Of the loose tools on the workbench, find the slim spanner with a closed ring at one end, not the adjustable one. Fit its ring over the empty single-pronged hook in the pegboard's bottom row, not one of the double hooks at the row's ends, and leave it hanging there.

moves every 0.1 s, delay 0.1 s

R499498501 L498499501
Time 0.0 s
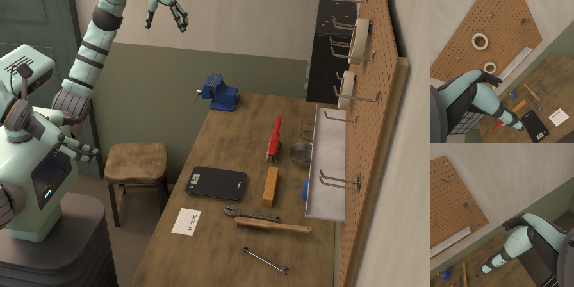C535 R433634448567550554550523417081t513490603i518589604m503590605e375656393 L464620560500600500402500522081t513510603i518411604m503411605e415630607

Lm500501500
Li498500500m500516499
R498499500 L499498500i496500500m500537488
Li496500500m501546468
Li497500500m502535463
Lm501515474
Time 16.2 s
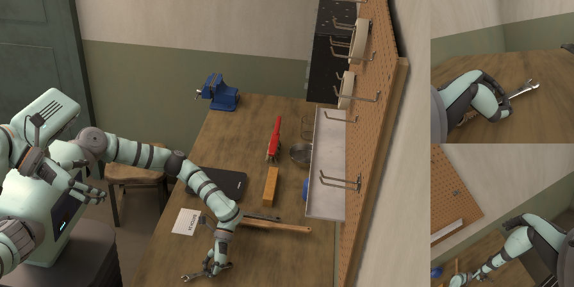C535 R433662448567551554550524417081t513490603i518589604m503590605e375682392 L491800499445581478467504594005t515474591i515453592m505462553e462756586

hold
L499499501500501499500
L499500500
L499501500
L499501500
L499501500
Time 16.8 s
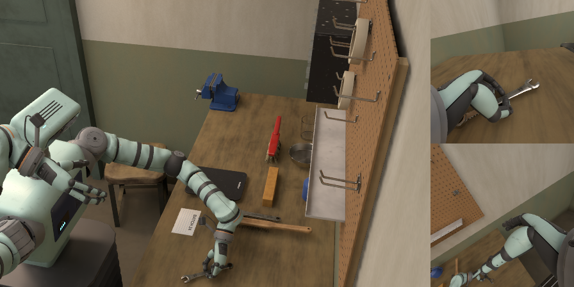C535 R433662448567551554550524417081t513490603i518589604m503590605e375682392 L491801499446581479468504595005t515474591i515453592m505462553e462756586

L499502501
L499501501
hold
L499498501
hold
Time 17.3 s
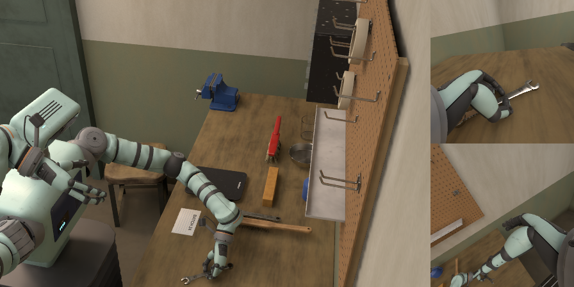C535 R433662448567550554550524417081t513490603i518589604m503590605e375682392 L491801499446581478468504595005t515475591i515453592m505462553e462757585

hold
hold
hold
hold
Lt500496498i501503498
Lt500501500i500501500
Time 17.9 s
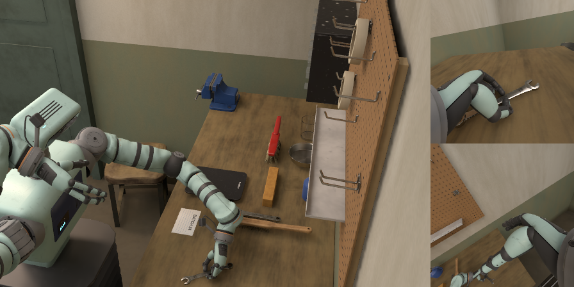C535 R433662448567551554550524417081t513490603i518589604m503590605e375682392 L491801499446581478468504595005t515475591i515453592m505462553e462757586

Li500499500
Lt500502500i500498500
Lt500503500i500497500
Lt500505500i499492500m500501502
Lt499508501i498488500m500501505
Lt499505500
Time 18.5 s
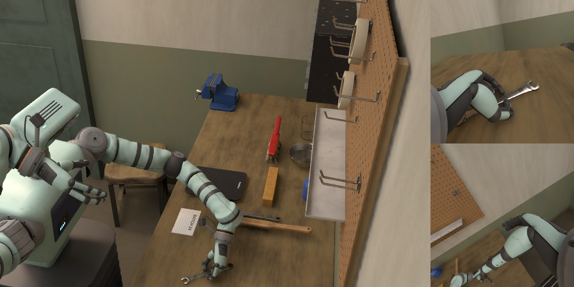C535 R433662448567551554550524417081t513490603i518589604m503590605e375682392 L491801499446581478468504595010t515478591i515449592m505462553e462757586

Lt499501499m500500505
Lm500500505
L499496501
L499490501
L499482500
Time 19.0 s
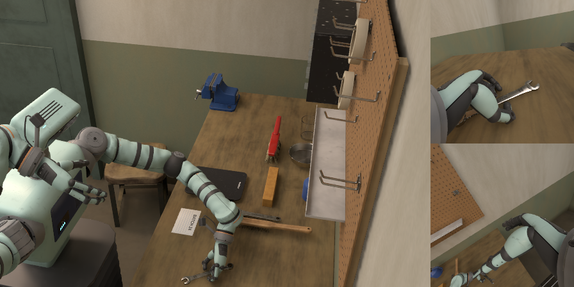C535 R433662448567551554550524417081t513490603i518589604m503590605e375682392 L491801499446581478468504595018t514482590i514439592m505463561e462757586

L499474500
L499467501
L499465501
L500473501
L499487500
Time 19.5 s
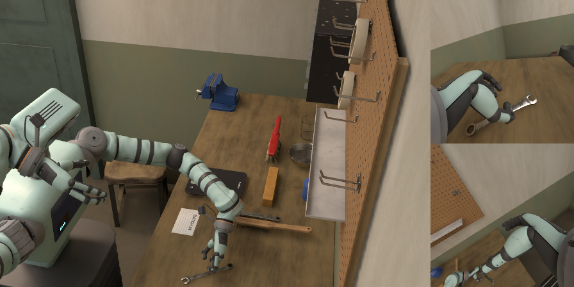C535 R433662448567551554550524417081t513490603i518589604m503590605e375682392 L491787499446581479468504595018t514482590i514439592m505463562e464750589

L499495500
hold
hold
L496499498500504497500
L491499495501509494500
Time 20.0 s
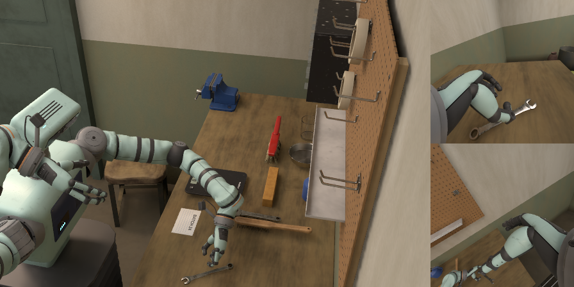C535 R433662448567551554550524417081t513490603i518589604m503590605e375682392 L491784499446581478468504595018t514482590i514439592m505463562e464748589

L488499492501514492500
L486499490501518490500
L485496489502522488500
L483494489502524487500
L484491491501525486500
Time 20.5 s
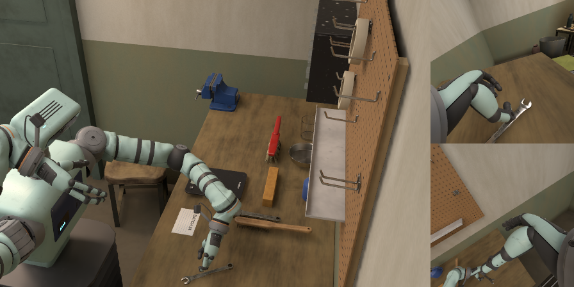C535 R433662448567551554550524417081t513490603i518589604m503590605e375682392 L485784495456590495497505600018t514482590i514439592m505463562e466747582

L485489493501525487500
L486489494502525488500
L488490496502525488500
L490491497502525488500
L490492498502526489500
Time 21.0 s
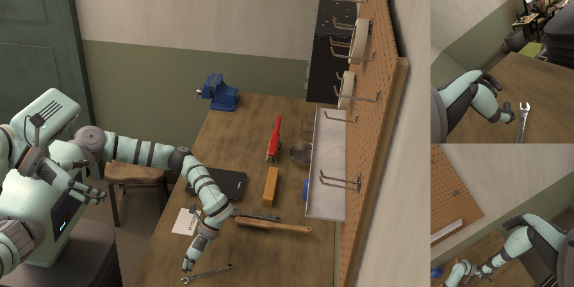C535 R433662448567551554550524417081t513490603i518589604m503590605e375682392 L478780491482598512544497590018t514482590i514439592m505463562e468741571

L492494499503526490500
L493496500503526491500
L494497501503526491500
L496498502504526491500
L498499503504526492500
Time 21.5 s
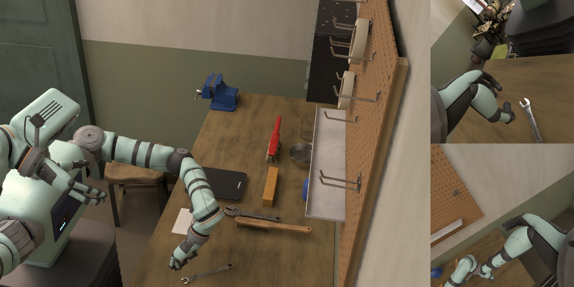C535 R433662448567551554550524417081t513490603i518589604m503590605e375682392 L475778491509598519580481557018t514482590i514439592m505463562e469736562

L499501504505526493500
L500502504506526494500
L501503505506526494500
L502504505507527495500
L504505506508527495500
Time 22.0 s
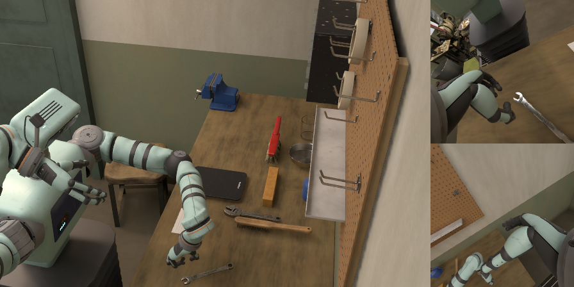C535 R433662448567551554550524417081t513490603i518589604m503590605e375682392 L476779492531593518594467509018t514482590i514439592m505463562e468733554

L505506506508526496500
L505506506509525497500
L506505506510523498500
L507504506510522499500e496494487
L507502506510521499500e497488488
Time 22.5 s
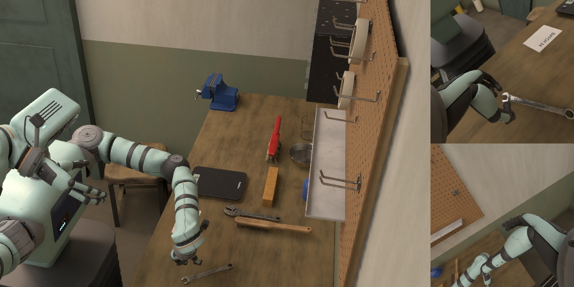C535 R433662448567551554550524417081t513490603i518589604m503590605e375682392 L480783494545588514584464459018t514482590i514439592m505463562e466732547

L507499505510520499500e497484487
L507497505511519500500e496484486
L508496505512518501500e494484485
L508498505512518502500e494490485
L507501505513517502500e493495485
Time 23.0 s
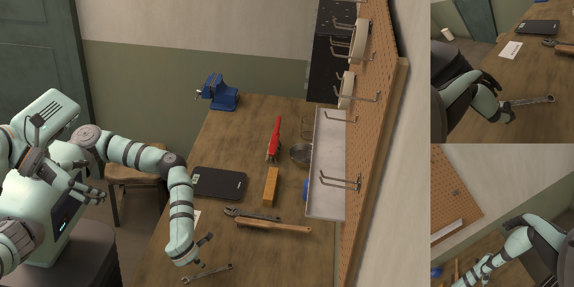C535 R433662448567551554550524417081t513490603i518589604m503590605e375682392 L485783497550586514561477424018t514482590i514439592m505463562e464723540

L507506505513516502500e492500485
L507511505512514502500e492505485
L503518506510510502500e494512488
L500522506507505502500e495518492
L500519505504502502500
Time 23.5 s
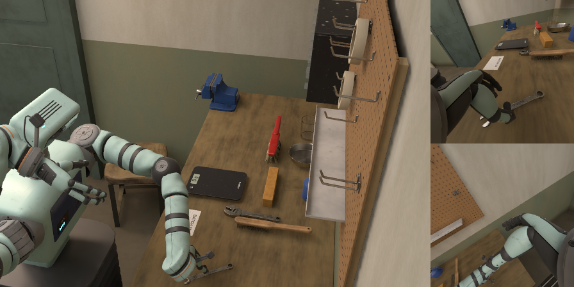C535 R433662448567550554550524417081t513490603i518589604m503590605e375682392 L489789499551584520538499407018t514482590i514439592m505463562e460724532

L499513504502501501500
L498507503501501500500
hold
hold
hold
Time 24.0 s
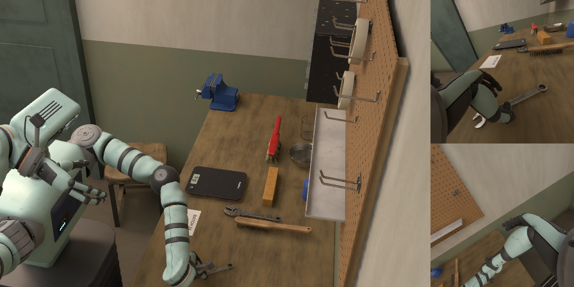C535 R433662448567551554550524417081t513490603i518589604m503590605e375682392 L489796501550584522536504407018t514482590i514439592m505463562e459730531

L500499502
L500501501
L499503501
L499504501
L499503501
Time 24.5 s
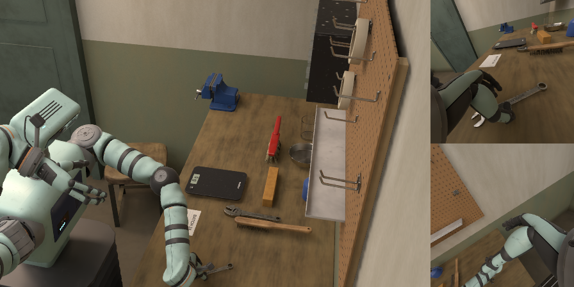C535 R433662448567551554550524417081t513490603i518589604m503590605e375682392 L489797501550584522536504407018t514482590i514439592m505463562e459731531

L499503501
L500504501
L500504501
L499504501
L499503501
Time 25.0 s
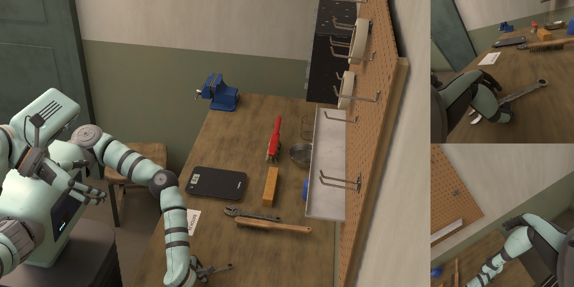C535 R433662448567551554550524417081t513490603i518589604m503590605e375682392 L489800500550584522536504407018t514482590i514439592m505463562e458734531

L499503501
L499503501
L499502501
L499502501
L499502501
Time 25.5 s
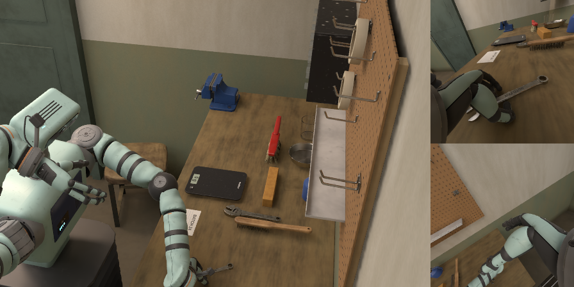C535 R433662448567550554550524417081t513490603i518589604m503590605e375682392 L489802500550584522536504407018t514482590i514439592m505463562e458736530

L499498501
L500498502t498501501
hold
hold
hold
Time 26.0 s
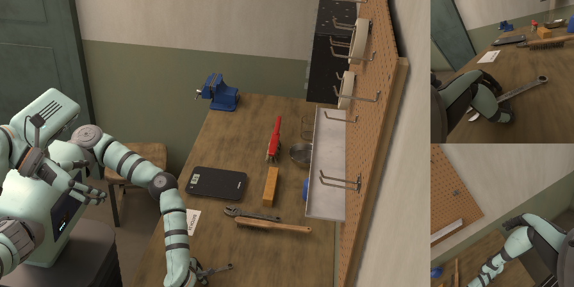C535 R433662448567551554550524417081t513490603i518589604m503590605e375682392 L489802500550584522536504407018t514482590i514439592m505463562e458736530

L499499501
Lt500497501i501504500
Lt500495500i501505499
L500498501i501506500
Li500505500
L499498502t500498500i500505500
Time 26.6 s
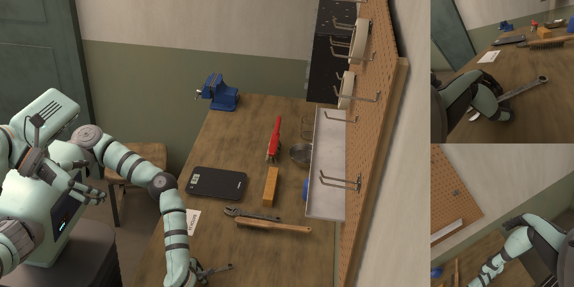C535 R433662448567550554550524417081t513490603i518589604m503590605e375682392 L489802500550584522536504407013t514478590i515444592m505463562e458736530

Lt500498500i500505500
Lt501498500i501505500
Lt501497500i501505500
Lt500497500i500505500
Lt500496500i501505500
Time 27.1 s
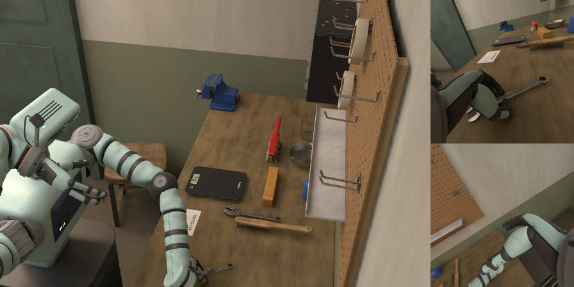C535 R433662448567550554550524417081t513490603i518589604m503590605e375682392 L489802500550584522536504407005t515475590i515451592m505463562e458736530

Lt500500499i500502499
Lt500498498i501504497m500500499
Lt500496497i501505496m500500497
Lt500494498
Li501506497m500500497
Lt500497499i500504498m500500497
hold
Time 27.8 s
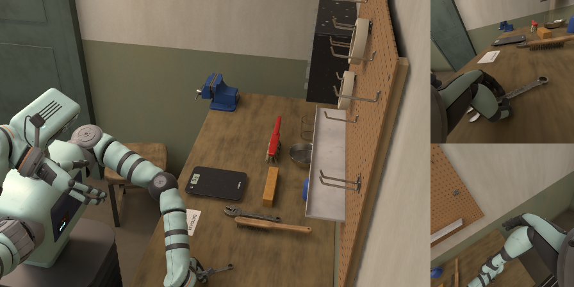C535 R433662448567551554550524417081t513490603i518589604m503590605e375682392 L489802500550584522536504407004t515474590i516452592m505463559e458736530

Lm500500498
L500495501
L500491501
L500486502
L500480502500500499500
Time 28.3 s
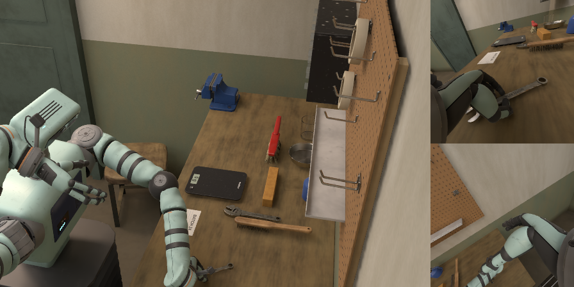C535 R433662448567551554550524417081t513490603i518589604m503590605e375682392 L490800500550584522536504407004t515474591i515453592m505463556e458734530

L501473502500500498500t500496498
L504467503500501497500t500495498i501505498
L506462504500503495500m500500499
L508458506500504492500t500494497i501506497m500500498
L511454507501504490500t501493497i501507496e500463507
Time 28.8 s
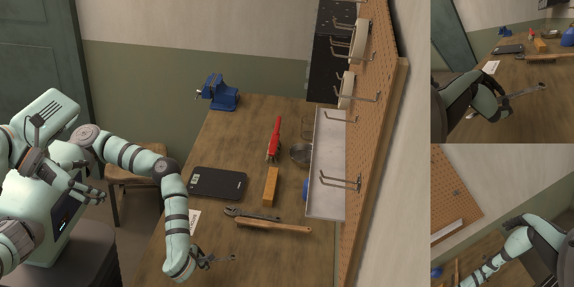C535 R433662448567550554550524417081t513490603i518589604m503590605e375682392 L492785501554581521533502406004t514474591i515453592m505463556e461721533

L513451507501505489500m500499498e497460506
L515448507501506488500e494458506
L516447508501506487500e493461509
L517447509501506487500e495468513
L518447509501507487500e496473515
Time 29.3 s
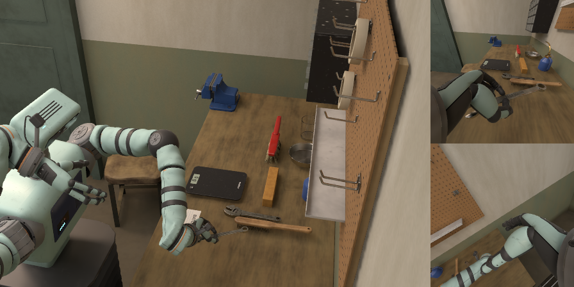C535 R433662448567550554550524417081t513490603i518589604m503590605e375682392 L500758504572567515523496403005t515474591i515453592m505462553e459699538

L518447509501507487500e496476516
L517447509501506487500e497480517
L517447509501506487500e495479516
L517447509501506487500e493479515
L516446508501506487500
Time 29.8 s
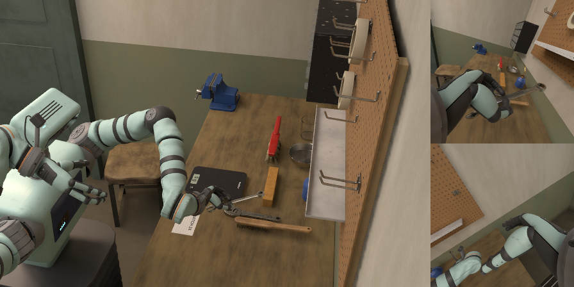C535 R433662448567551554550524417081t513490603i518589604m503590605e375682392 L511729508588548505509494401005t515474591i515453592m505462553e457685548

L516446508501507486500
L517447509501507486500
L517448509501507487500
L517447508500507486500
L517448507500506486500
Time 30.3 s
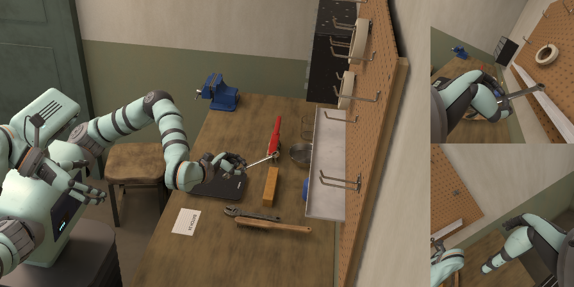C535 R433662448567550554550524417081t513490603i518589604m503590605e375682392 L521699511597525494495495400005t515474591i515453592m505462553e456679558

L517451507501506487500
L518455506501506488500
L518461505501505490500
L517468504500504492500
L516474502500504493500
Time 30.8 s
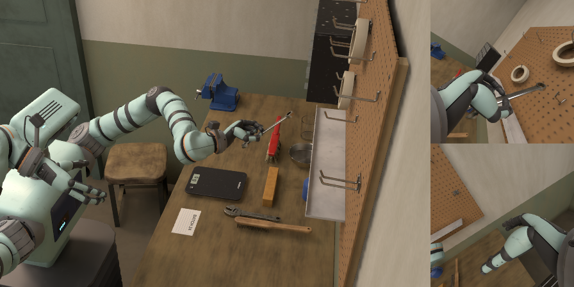C535 R433662448567550554550524417081t513490603i518589604m503590605e375682392 L532673514599504484484498401005t515474591i515453592m505462553e457679563

L515479501500503495500
L514484500
L513489499500501499500
L511492499500501499500
L508493500
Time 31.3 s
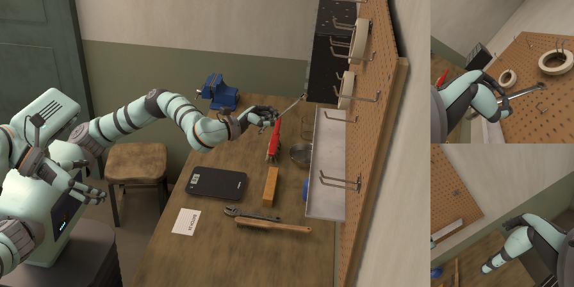C535 R433662448567551554550524417081t513490603i518589604m503590605e375682392 L540662513598497480480499402005t515474591i515453592m505462553e456679560

L506495501
L503496502
hold
hold
hold
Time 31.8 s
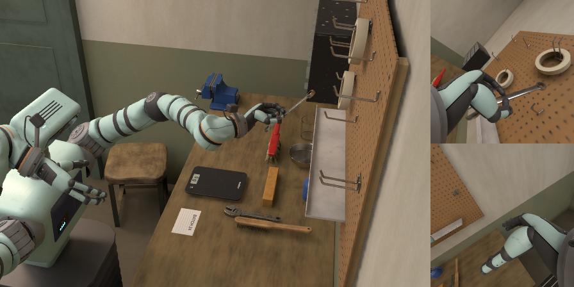C535 R433662448567551554550524417081t513490603i518589604m503590605e375682392 L544660513598497480480500402005t515474591i515453592m505462553e456680557

hold
hold
L499499502
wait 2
L500501501501500501500
L503503500502500502500
L505504500503500504500
L507505500504499506500
L507505499504499506500
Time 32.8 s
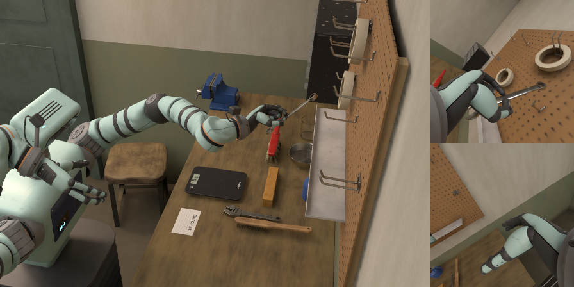C535 R433662448567551554550524417081t513490603i518589604m503590605e375682392 L546662512598501480480502402005t515474591i515453592m505462553e457681555

L506505499503499505500
L504504500502499504500
L503503501502500503500
L502503501
L501504501
